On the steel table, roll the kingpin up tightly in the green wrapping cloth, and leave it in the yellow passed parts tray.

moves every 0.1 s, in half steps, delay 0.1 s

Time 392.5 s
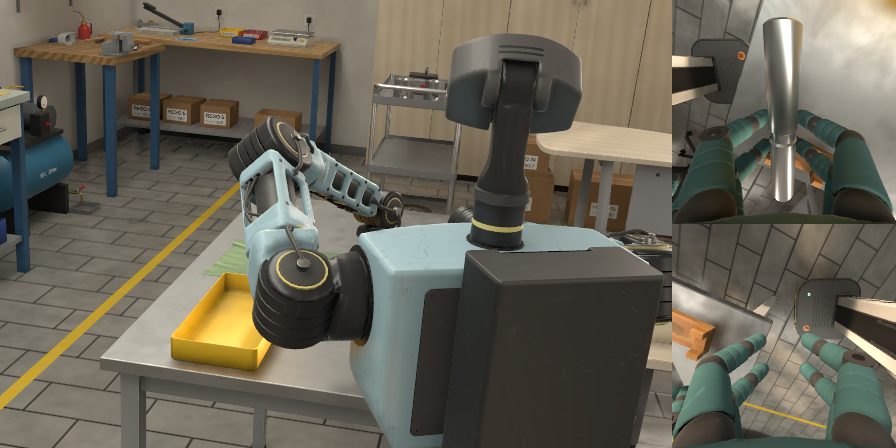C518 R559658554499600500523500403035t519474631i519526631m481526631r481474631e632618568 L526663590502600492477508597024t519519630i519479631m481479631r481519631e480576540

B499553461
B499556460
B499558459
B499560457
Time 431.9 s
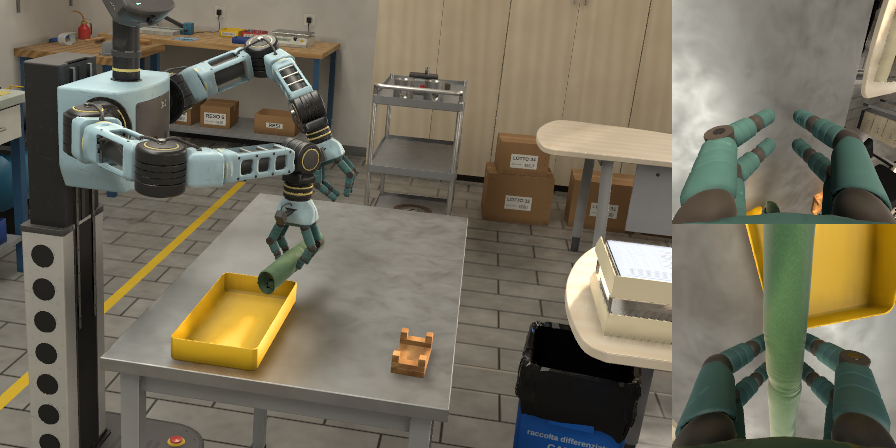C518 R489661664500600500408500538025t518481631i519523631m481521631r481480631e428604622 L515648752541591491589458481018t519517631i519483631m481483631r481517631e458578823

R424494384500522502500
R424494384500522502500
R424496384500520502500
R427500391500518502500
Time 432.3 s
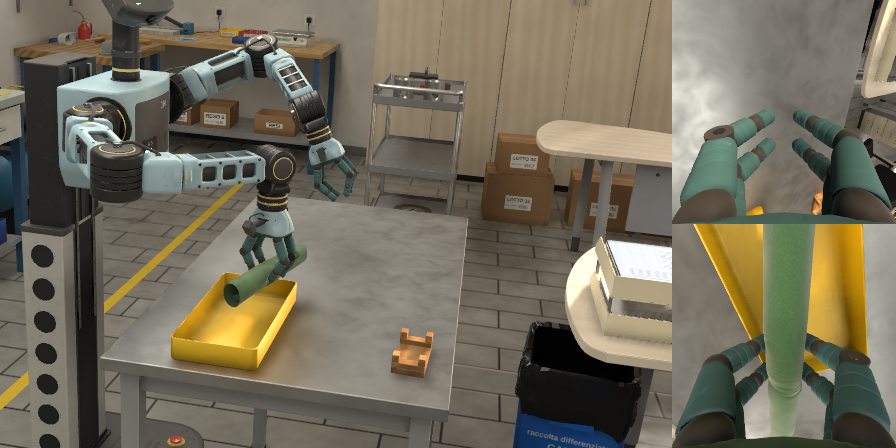C518 R477661645500600500413500549025t518481630i519523631m481521631r481480631e411605610 L515648751541591491589458481018t519517631i519483631m481483631r481517631e458578823

R433504402498516502500
R446508421
R458508439498506500500
R472506462
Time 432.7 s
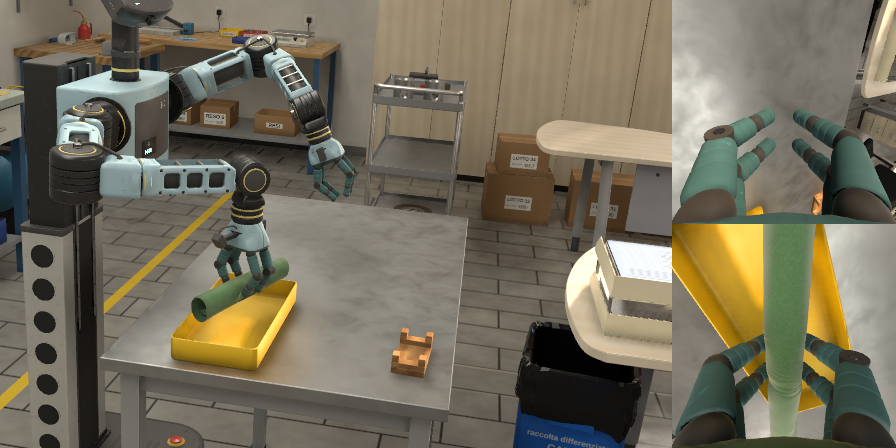C518 R467663629500600500417500556025t518481630i519523631m481521631r481480631e395604605 L515648751541591491589458481018t519517631i519483631m481483631r481517631e458578823

hold
hold
hold
hold
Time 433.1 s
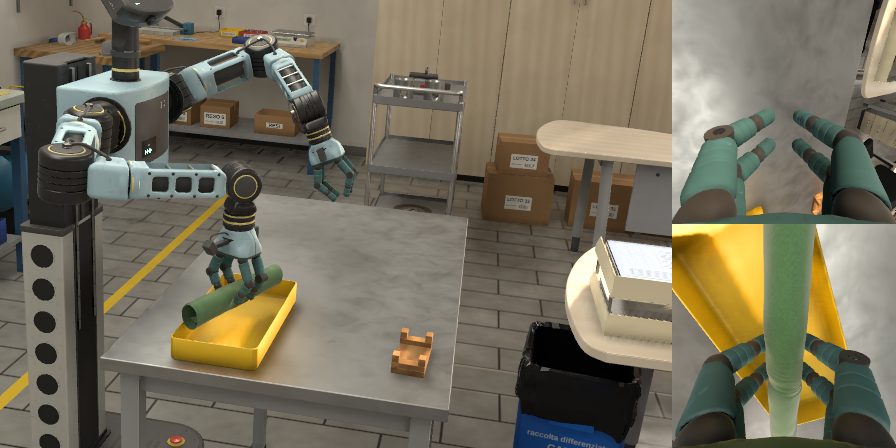C518 R465665625500600500417500556025t518481630i519523631m481521631r481480631e391605604 L515648751541591491589458481018t519517631i519483631m481483631r481517631e458578823

hold
Rt500525488
Rr500540475
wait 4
R504512501
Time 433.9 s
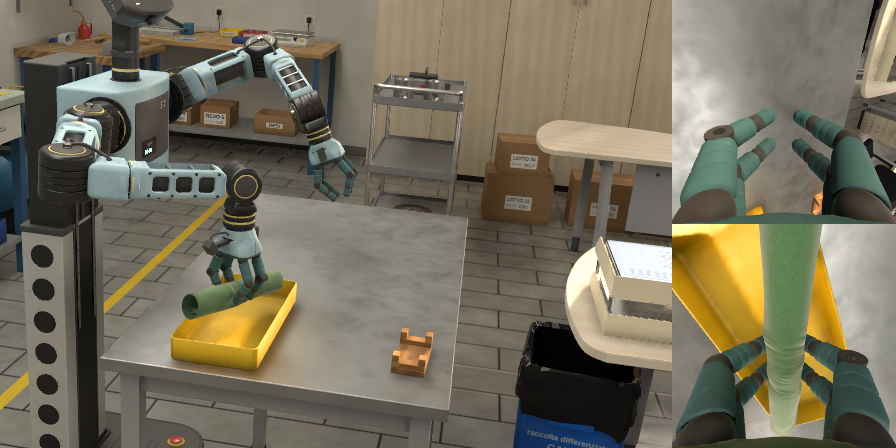C518 R465665625500600500417500556020t518483629i519520631m481520631r481481631e391605604 L515648751541591491589458481018t519517631i519483631m481483631r481517631e458578823

R508532500
R506552499
R502560500
R500554502
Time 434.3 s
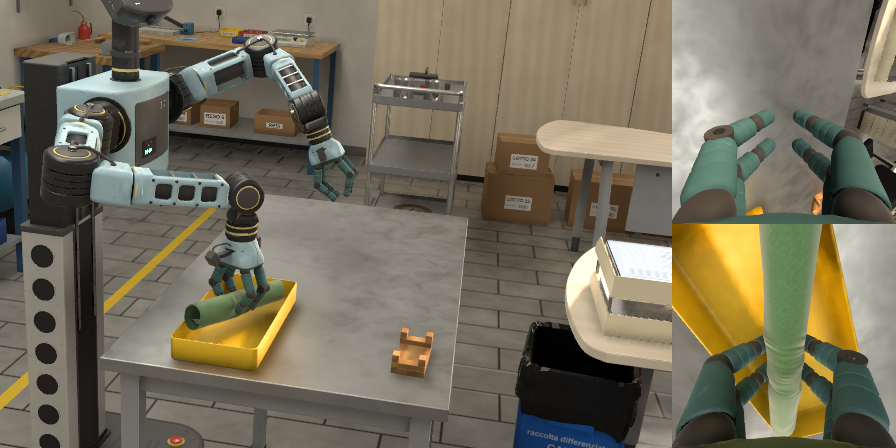C518 R466671625500600500417500556020t518483629i519520631m481520631r481481631e392606605 L515648751541591491589458481018t519517631i519483631m481483631r481517631e458578823

R498542502e514504503
R498524502
hold
hold
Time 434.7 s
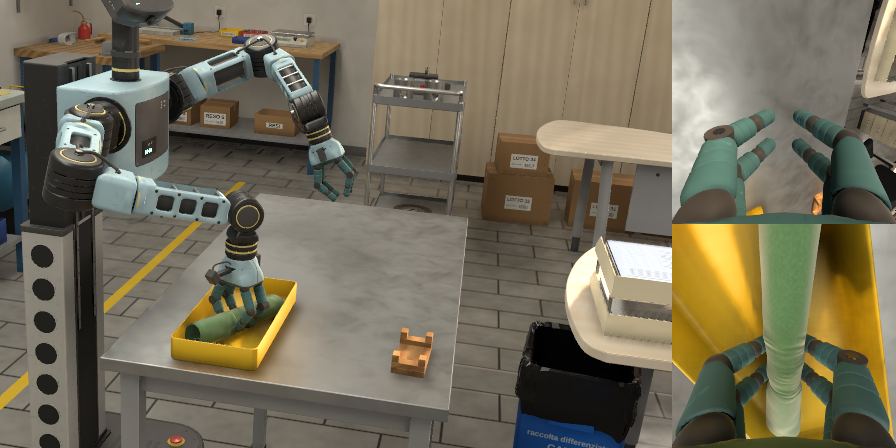C518 R466679625500600500417500556020t518483629i519520631m481520631r481481631e394607605 L515648751541591491589458481018t519517631i519483631m481483631r481517631e458578823

hold
hold
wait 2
R497500504t500520491i500466481m500464480r500536480 Lt500512500i500488500m500488500r500512500
Rt500503499i500486495m500485494r500515494 Lt500517500i500483500m500483500r500517500
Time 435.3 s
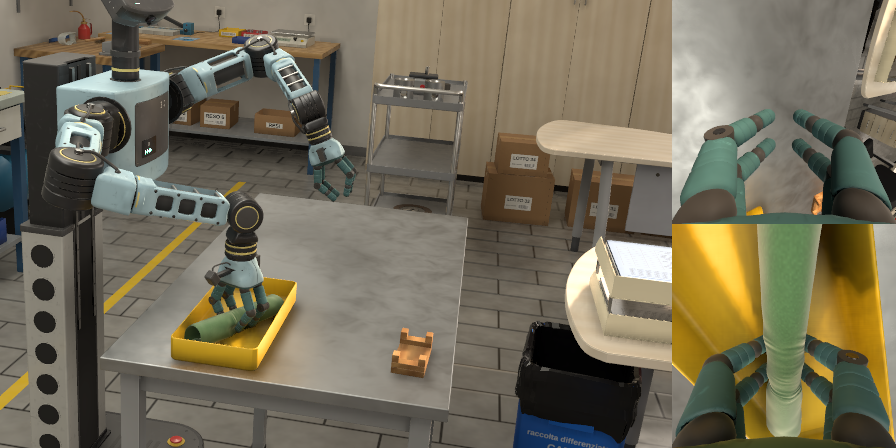C518 R466679625500600500417500556020t518483629i519520631m481520631r481481631e394607605 L515648751541591491589458481018t519517631i519483631m481482631r481517631e459578823

R497498504t500482502i500513500m500512500r500487500
Rt500474501i500523500m500523500r500476500
Rt500474500i500527500m500525500r500474500
Rt500486500i500518500m500517500r500483500
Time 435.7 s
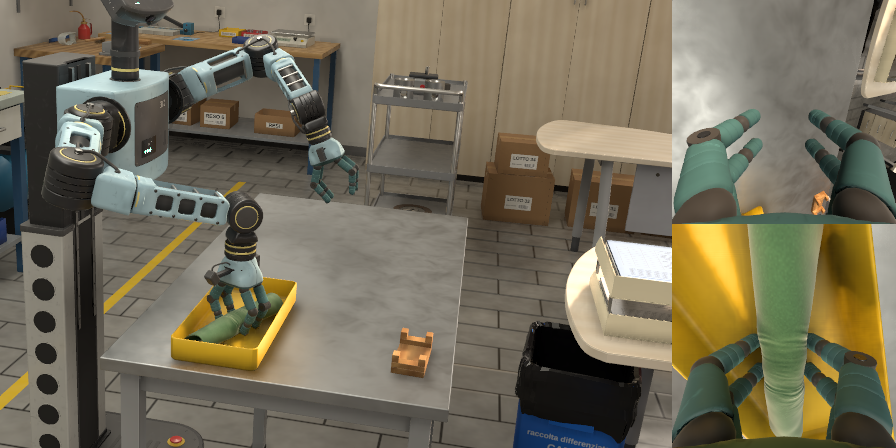C518 R466679625500600500417500556052t518464631i519533631m481533631r481467632e394607605 L515648752541591491589458481050t519533631i519467631m481467631r481533631e459578823

Rt500496500i500507500m500507500r500493500
Rt500501500m500501500r500499500
Ri500499500r500501500
Rm500499500
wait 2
R498496502
hold
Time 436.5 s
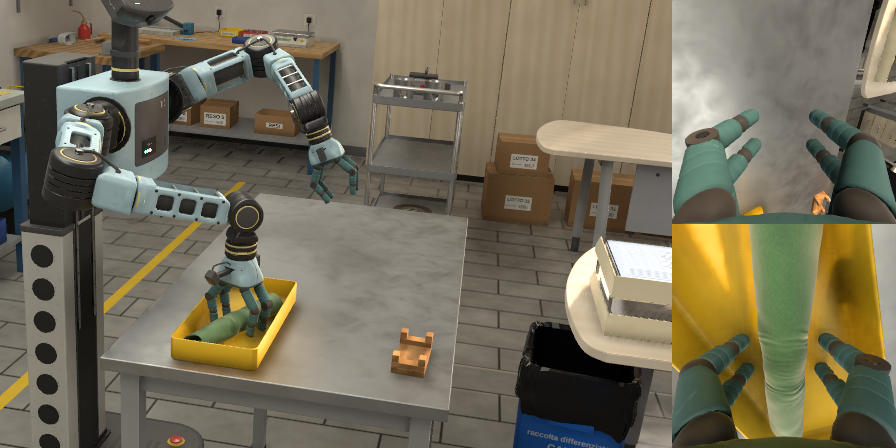C518 R466679625500600500417500556071t518456631i519544631m481543631r481457631e394607605 L515648752541591491589458481051t519534631i519466631m481466631r481534631e459578823

R498484502
R500468502
R500448502
R498430502
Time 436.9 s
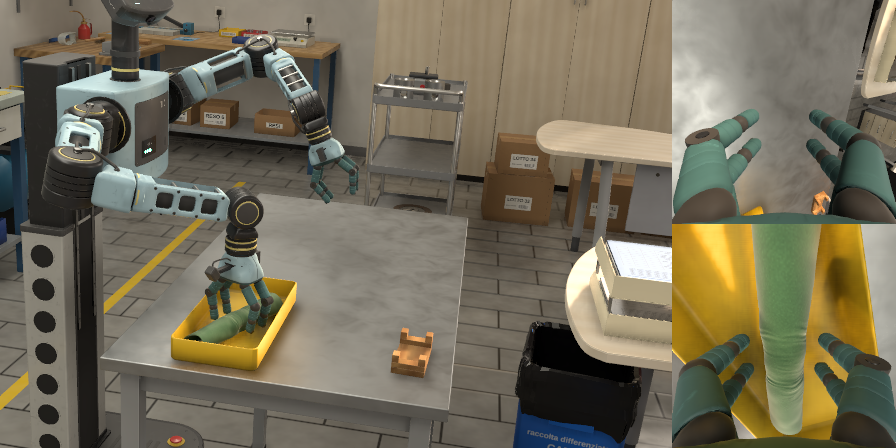C518 R466676625500600500417500556071t518456631i519544631m481543631r481457631e393607605 L515648752541591491589458481051t519534631i519466631m481466631r481534631e459578823

R494416501
R487408504
R479404506
R468402508
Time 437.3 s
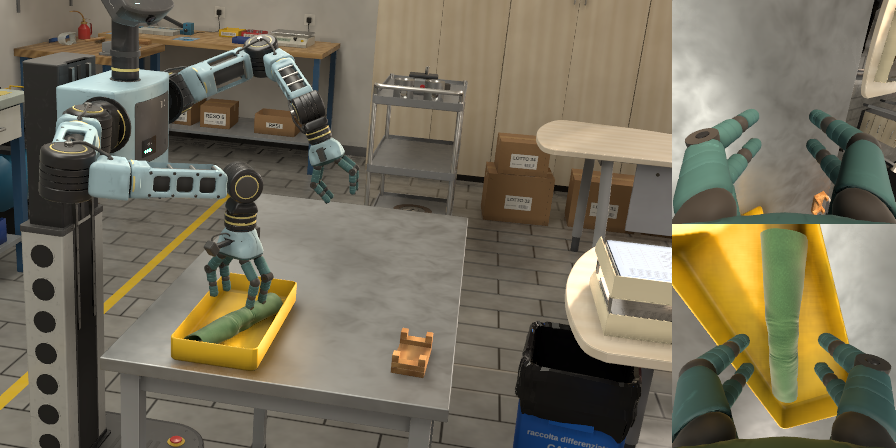C518 R465663625500600500417500556071t518456631i519544631m481543631r481457631e392604605 L515648752541591491589458481051t519534631i519466631m481466631r481534631e459578823

R464410509
R466424508
R475446505
R483468503
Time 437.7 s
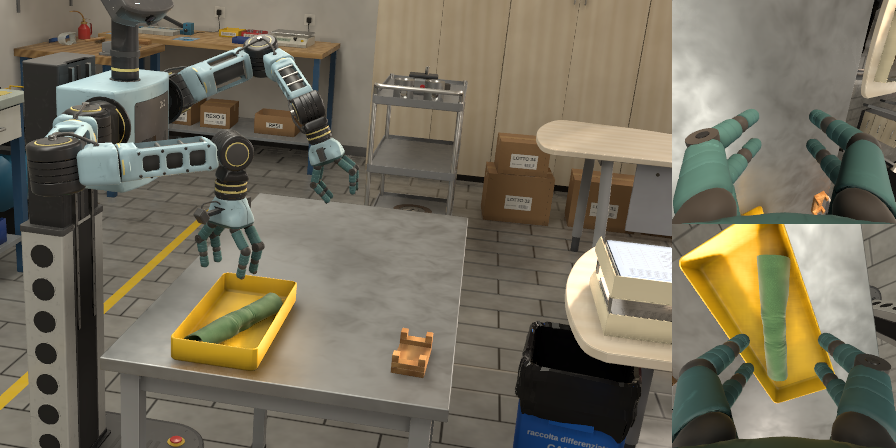C518 R460649626501600500417501556071t518456631i519544631m481543631r481457631e387602604 L515648752541591491589458481051t519534631i519466631m481466631r481534631e459578823

hold
hold
hold
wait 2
R499500504
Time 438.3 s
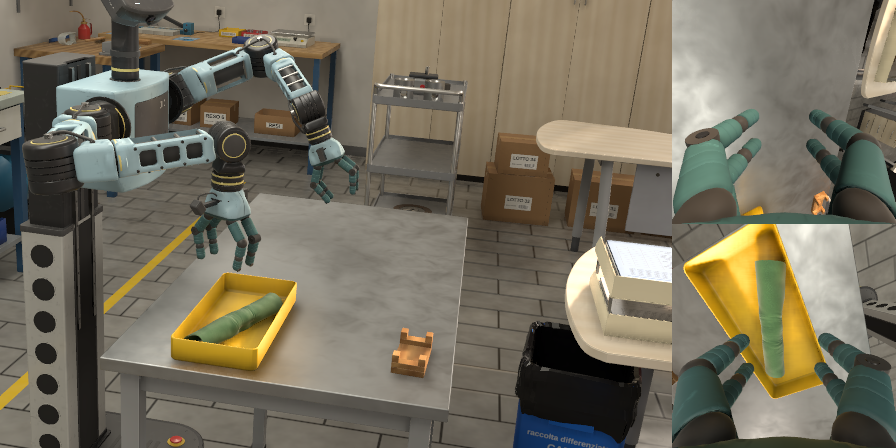C518 R459647626500600500417500556071t518456631i519544631m481543631r481457631e386601604 L515648752541591491589458481051t519534631i519466631m481466631r481534631e459578823

R499500506 L497498504
hold
R499498504
hold
hold
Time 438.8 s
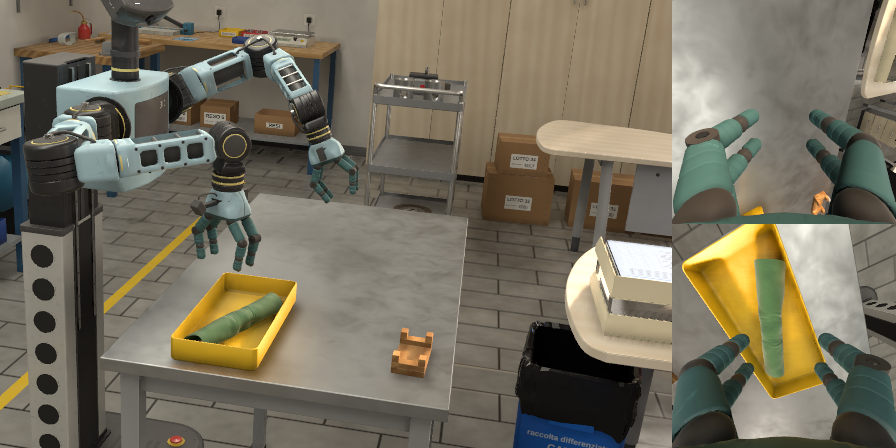C518 R459647627500600500417500556071t518456631i519544631m481543631r481457631e386601604 L515648752541591491589458481051t519534631i519466631m481466631r481534631e458578823

hold
hold
hold
hold
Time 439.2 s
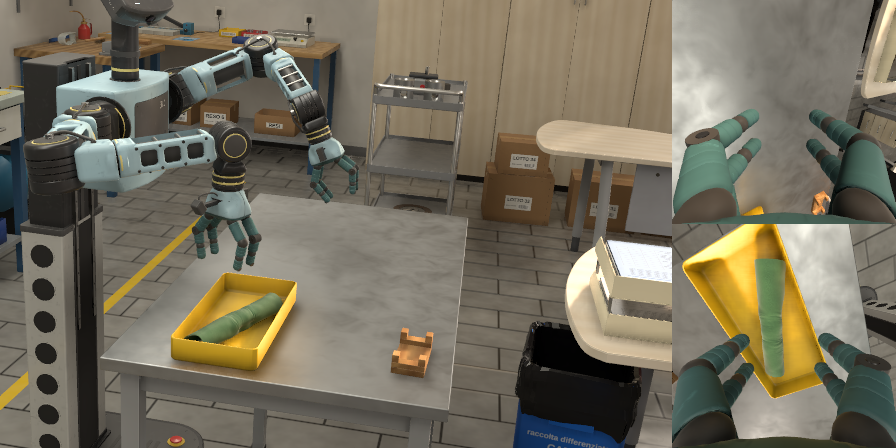C518 R459647627500600500417500556071t518456631i519544631m481543631r481457631e386601604 L515648752541591491589458481051t519534631i519466631m481466631r481534631e458578823

hold
hold
hold
hold
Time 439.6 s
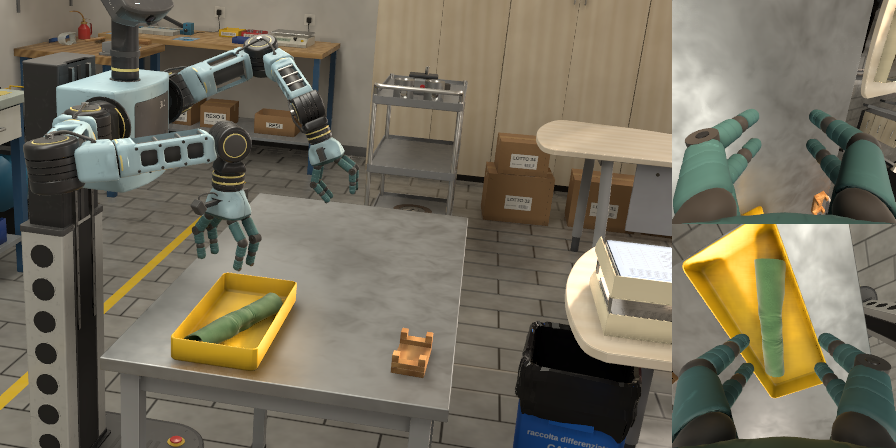C518 R459647627500600500417500556071t518456631i519544631m481543631r481457631e386601604 L515648752541591491589458481051t519534631i519466631m481466631r481534631e458578823

done
